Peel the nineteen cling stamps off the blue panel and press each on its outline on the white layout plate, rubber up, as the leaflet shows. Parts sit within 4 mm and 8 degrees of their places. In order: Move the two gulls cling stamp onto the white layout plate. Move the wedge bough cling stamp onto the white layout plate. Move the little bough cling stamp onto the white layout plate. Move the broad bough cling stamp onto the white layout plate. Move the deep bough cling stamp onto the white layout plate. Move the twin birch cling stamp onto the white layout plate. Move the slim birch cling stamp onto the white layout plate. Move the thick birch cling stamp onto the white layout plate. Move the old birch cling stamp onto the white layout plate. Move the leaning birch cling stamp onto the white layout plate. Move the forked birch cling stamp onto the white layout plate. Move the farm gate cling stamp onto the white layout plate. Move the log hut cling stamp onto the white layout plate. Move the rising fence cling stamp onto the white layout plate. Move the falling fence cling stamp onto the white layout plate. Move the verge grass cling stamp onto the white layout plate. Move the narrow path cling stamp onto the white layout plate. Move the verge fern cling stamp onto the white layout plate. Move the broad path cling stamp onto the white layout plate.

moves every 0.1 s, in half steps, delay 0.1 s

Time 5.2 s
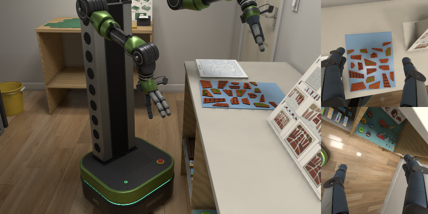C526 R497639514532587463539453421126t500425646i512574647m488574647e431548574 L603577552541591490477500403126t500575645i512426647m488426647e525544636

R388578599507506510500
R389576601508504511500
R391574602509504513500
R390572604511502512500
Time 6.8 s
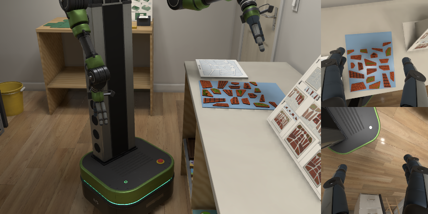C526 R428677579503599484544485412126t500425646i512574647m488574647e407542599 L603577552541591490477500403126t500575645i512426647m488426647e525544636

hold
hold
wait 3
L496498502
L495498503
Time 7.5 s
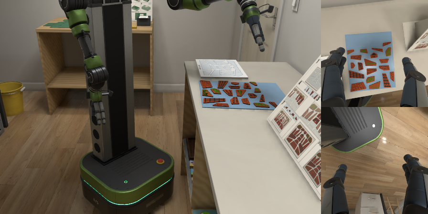C526 R426677581502599486544486411126t500425646i512574647m488574647e406542600 L603577552541591490477500403126t500575645i512426647m488426647e525544636

hold
L497498504
hold
hold
L497504506504510500500t500491500i500509500m500509500
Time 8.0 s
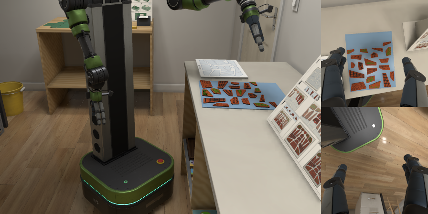C526 R426677581502599486544486411126t500425646i512574647m488574647e406542600 L602577552541591490477500403126t500575645i512426647m488426647e525544636

L495510512512524501500t500488500i500512500m500512500
L494522522522546502500t500489500i500511500m500511500
L492534532530568504500t500489500i500511500m500511500
L489546542539592504500t500489500i500511500m500511500
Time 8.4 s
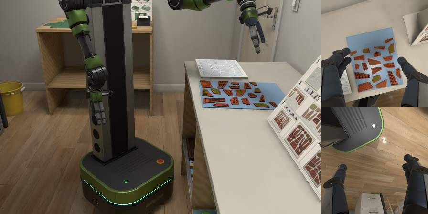C526 R426677581502599486544486411126t500425646i512574647m488574647e406542600 L602579554539592491461508408107t500563646i512439647m488439647e526544636

L485552549541608505500t500489500i500511500m500511500
L483558552540620499500t500489500i500511500m500511500
L480560556535624490500t500489500i500511500m500511500
L479562559529626478500t500489500i500511500m500511500
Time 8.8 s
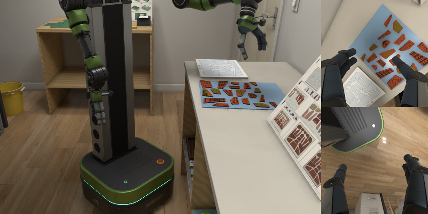C526 R426677581502599486544486411126t500425646i512574647m488574647e406542600 L599589563533594491415525453079t500549646i512452647m488452647e531542633

L478564560525626471500t500489500i500511500m500511500
L479564559529626473500t500489500i500512500m500512500
L480562556536626478500t500488500i500512500m500512500
L481560553543626483500t500487500i500512500m500512500
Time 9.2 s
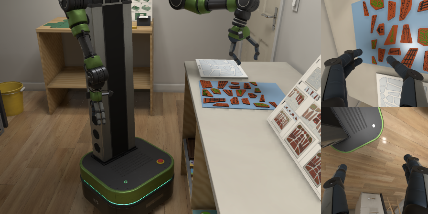C526 R426677581502599485544486411126t500425646i512574647m488574647e406542600 L596600572536591480413541527052t500535646i512466647m488466647e528543637

L481562553546624489500t500487500i500513500m500513500
L482562551549622499500t500496499i500504499m500504499
L485560549550618512500t500496499i500503499m500503499
L488560541549602528500t500496499i500503499m500503499
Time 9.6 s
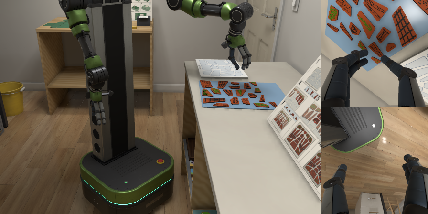C526 R426677581502599486544486411126t500425646i512574647m488574647e406542600 L593611581526595481459529586029t500523646i512477647m488477647e525544637

L494558531545580537500t500491498i500507499m500507499
L495554521533552532500t500499500i500501500m500501500
L498546513519532519500t500496498i500503499m500503499
L498530508t500503501i500499501m500499501
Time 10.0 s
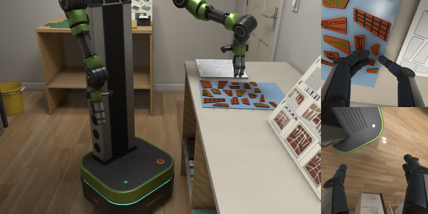C526 R426677581502599486544486411126t500425646i512574647m488574647e406542600 L592622587501600499501501600020t500518644i512481646m488481646e533540629

L497512504501506502500
hold
hold
L498500501
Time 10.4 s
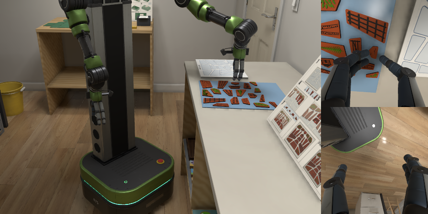C526 R426677581502599485544486411126t500425646i512574647m488574647e406542600 L592624587500600500504500600023t500520645i512480647m488480647e534540628

hold
hold
L498512501
L497524499
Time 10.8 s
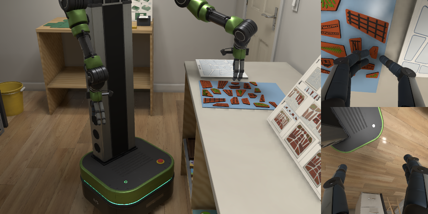C526 R426677581502599486544486411126t500425646i512574647m488574647e406542600 L592624587500600500504500600023t500520645i512480647m488480647e534540628

L497528499
L497524499
L500518500
L498512501
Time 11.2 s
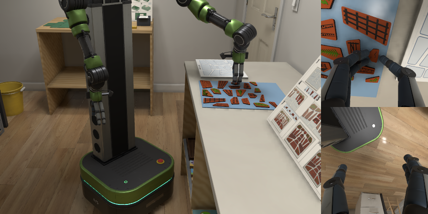C526 R426677581502599486544486411126t500425646i512574647m488574647e406542600 L591629587500600500504500600023t500520645i512480647m488480647e535539626

hold
L499502503
hold
hold
hold
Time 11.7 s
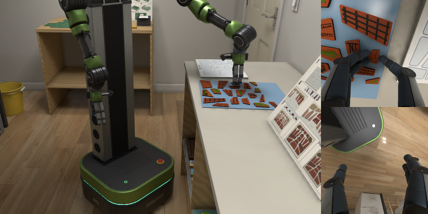C526 R426677581502599486544486411126t500425646i512574647m488574647e406542600 L592630587500600499504501600023t500520645i512480647m488480647e536538626

hold
L496498502
L496496502
Lt500501501
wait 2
Lt500499500
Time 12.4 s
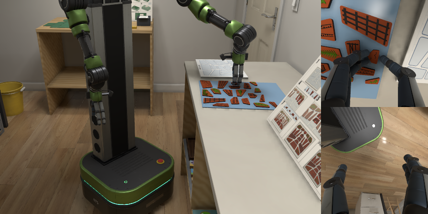C526 R426677581502599486544486411126t500425646i512574647m488574647e406542600 L591629587500600500504500600024t500521646i512480647m488480647e535538626

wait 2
Lt500493500i500505500m500505500
hold
Lt500494500i500506500m500506500
Lt500498500i500506500m500506500
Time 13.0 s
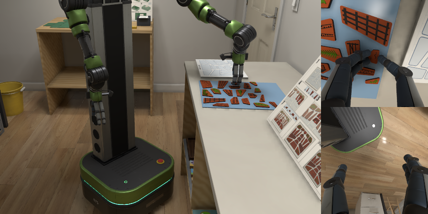C526 R426677581502599486544486411126t500425646i512574647m488574647e406542600 L591629587500600500504500600015t500515646i512484647m488484647e535538626

Lt500496498i500502499m500502499
Lt500492497i500504498m500504498
hold
L499498503t500493498i500504499m500505499
Li500505498m500505498
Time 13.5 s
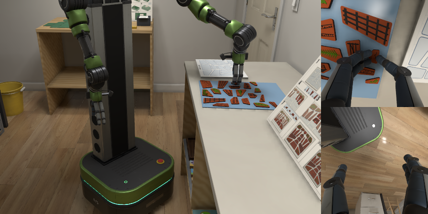C526 R426677581502599486544486411126t500425646i512574647m488574647e406542600 L591629587500600500504500600008t500511645i512486647m488486647e535538626

L499498503t500495498i500506498m500506498
L498496501t500494498
L498494501t500493497i500507497m500507497
L498486501
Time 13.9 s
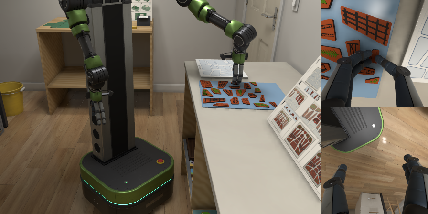C526 R426677581502599486544486411126t500425646i512574647m488574647e406542600 L591629587500600500504500600007t500510645i512486647m488486647e535539626

L499472503t500492496i500508497m500508497
L503454514500510500500t500491496i500509497
L508438536500528500500t500490495m500509496
L516442576500558500500
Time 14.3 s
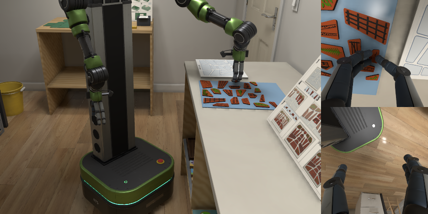C526 R426677581502599486544486411126t500425646i512574647m488574647e406542600 L592625587500600499505501600006t500510645i512487646m488487646e534540628

L525460618500592500500
L531482651502618499500
L535494670502630499500
L535498667501628497500
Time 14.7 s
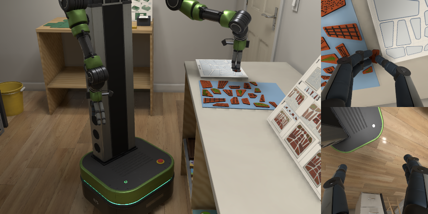C526 R426677581502599486544486411126t500425646i512574647m488574647e406542600 L595618604499600499548502587006t500510644i512487647m488487646e522546643

L533498655501618497500
L529500634502602495500
L525506609502582495500
L520514584502562495500
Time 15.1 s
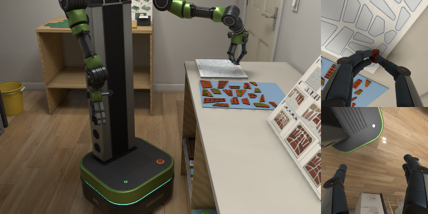C526 R426677581502599485544486411126t500425646i512574647m488574647e406542600 L601617630498600499594502535006t500510644i512487647m488487646e506548655

L515522558500542496500
L508524536501526497500
L505518518501514497500
hold
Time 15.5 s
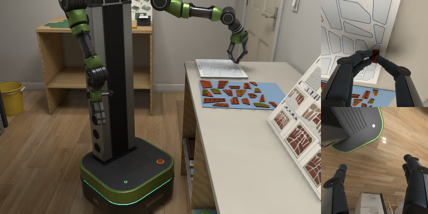C526 R426677581502599485544486411126t500425646i512574647m488574647e406542600 L604621642500600500600500505006t500510644i512487647m488487646e503548656

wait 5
L497500499
hold
hold
L499498498
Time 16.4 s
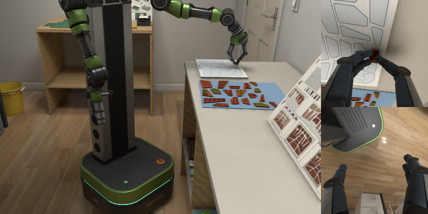C526 R426677581502599485544486411126t500425646i512574647m488574647e406542600 L604622643500600500600500503006t500510644i512487647m488487646e503548656

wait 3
L501504497498498501500
L503508496t500492496i500507497m500507497
L502514495500496500500t500493498i500506498m500506498
L500520496t500494498
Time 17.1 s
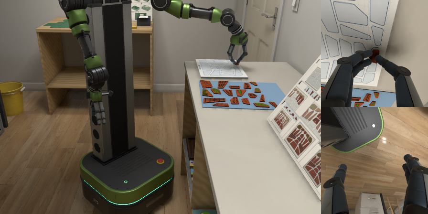C526 R426677581502599485544486411126t500425646i512574647m488574647e406542600 L604623642500600500600500504007t500510644i512487646m488487646e504548656

L499522498500498500500t500495498i500505498m500505498
L499520498
L500518500
L500514500t500496498i500504498m500504498
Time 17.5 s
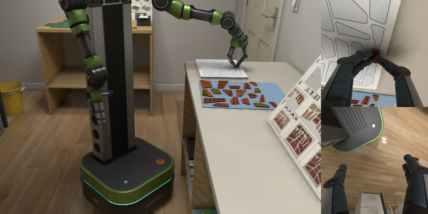C526 R426677581502599485544486411126t500425646i512574647m488574647e406542600 L605626642500600500600500505007t500510645i512487646m488487646e505548655

Li500504499m500504499
hold
Lm500504499
hold
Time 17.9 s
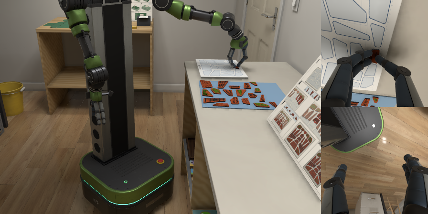C526 R425677581502599485544486411126t500425646i512574647m488574647e406542600 L605627642500600500600500505007t500510644i512487646m488487646e506548655

Lt500496499
hold
Lt500498499i500503499m500503499
Lt500504500i500498499m500498499
Lt500510501i500494500m500494500
Lt500512502i500492501m500492501
L498502501t500513502
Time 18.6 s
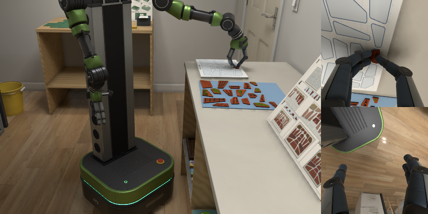C526 R426677581502599485544486411126t500425646i512574647m488574647e406542600 L605627642500600500600500505012t500512643i512484646m488484646e505548655

Lt500512502
Lt500505501i500498500
Lt500499500m500499500
L497498499
L498496501
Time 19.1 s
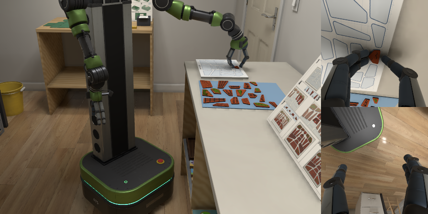C526 R426677581502599485544486411126t500425646i512574647m488574647e406542600 L605628642500600500600500505029t500525646i512479647m488479647e505548655

L500488500
L500478500
L500462487500502500500
L501446468500504500500
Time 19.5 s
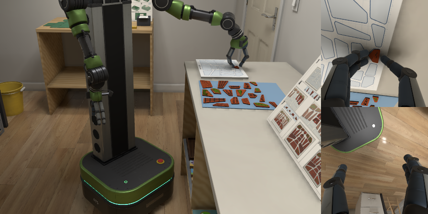C526 R426677581502599485544486411126t500425646i512574647m488574647e406542600 L605626642500600500600500505027t500523646i512478647m488479647e505548655

L506444431500508500500
L510462388500514500500
L512482350500518500500
L514494331500518500500
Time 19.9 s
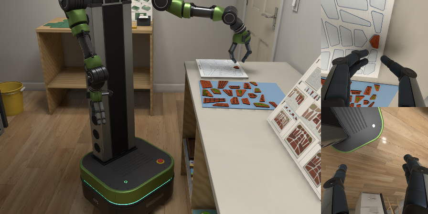C526 R426677581502599485544486411126t500425646i512574647m488574647e406542600 L606618632500600500600500501027t500523646i512478647m488479647e506548655

L514498324500516500500
L513498322498514501500
L513498322498512501500
L513498322498510501500
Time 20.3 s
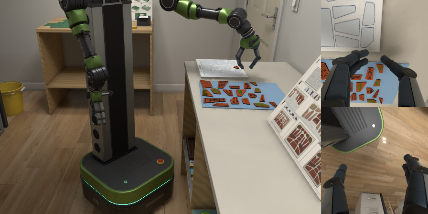C526 R426677581502599485544486411126t500425646i512574647m488574647e406542600 L608617603500600501600500491027t500523646i512478647m488479647e518547648

L513502334
L510512354
L506524390497502499500
L502536433
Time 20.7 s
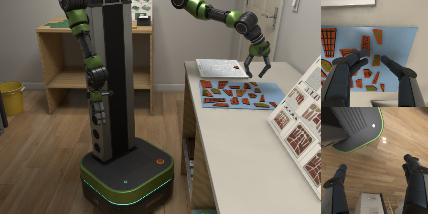C526 R426677581502599486544486411126t500425646i512574647m488574647e406542600 L611618574500600501599500486027t500523646i512478647m488479647e532542632

L500532470
L500520491
hold
hold
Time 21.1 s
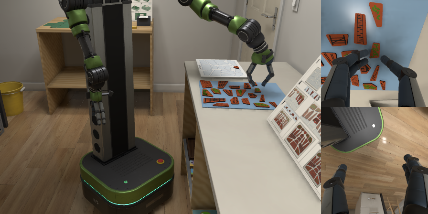C526 R426677581502599486544486411126t500425646i512574647m488574647e406542600 L611624565500600500599500486027t500523646i512478647m488479647e537537625

L499500503500500500500
hold
hold
L501512502
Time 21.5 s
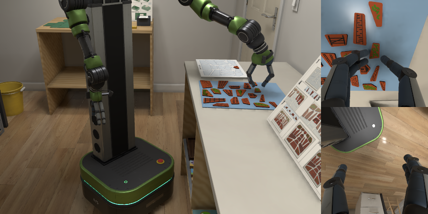C526 R426677581502599486544486411126t500425646i512574647m488574647e406542600 L611624565500600500599500485027t500523646i512478647m488479647e537537625

L501524502
L499530503
L499524503
L498514501
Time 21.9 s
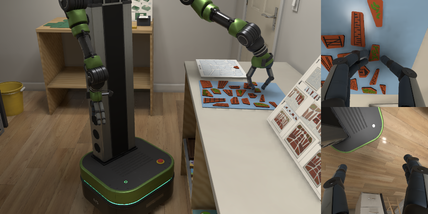C526 R426677581502599485544486411126t500425646i512574647m488574647e406542600 L611628565500600500599500486027t500523646i512478647m488479647e538536623

hold
hold
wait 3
Lt500495500i500505500m500506500
hold
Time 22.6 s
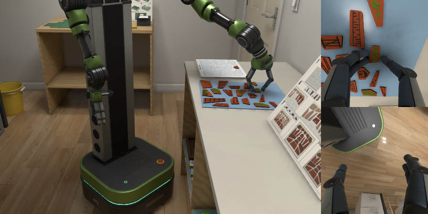C526 R426677581502599486544486411126t500425646i512574647m488574647e406542600 L611629565500600500599500485027t500523646i512478647m488479647e539536623

Lt500495500i500505500m500506500
Lt500495500i500506500m500500499
Lt500499500i500506500
Li500506500
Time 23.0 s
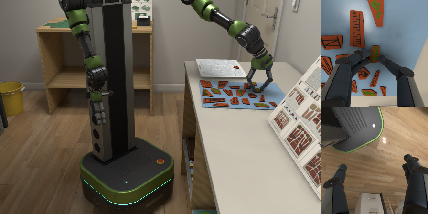C526 R426677581502599486544486411126t500425646i512574647m488574647e406542600 L611629565500600500599500485017t500517646i512485647m488481647e539536623

Lt500496499i500502499m500503500
Lt500492498i500504498m500506499
hold
Lt500494498i500505498m500505499
